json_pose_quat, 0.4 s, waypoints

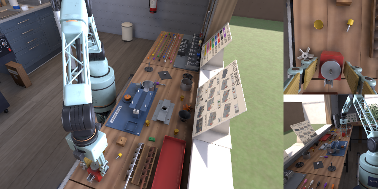R -736 -414 77, 0 0 -100, -15 -99 0, 70. Base. Camera -1009 -691 823, 72 20 -66, 30 -95 3
{"arm": {"position": [-0.736, -0.414, 0.077], "rotation": [0.001, 0.997, -0.074, 0.000], "gripper": 0.070}, "base": [0.000, 0.000, 0.000]}

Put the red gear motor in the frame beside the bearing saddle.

{"arm": {"rotation": [0.002, 0.997, -0.074, -0.001], "gripper": 0.030}}
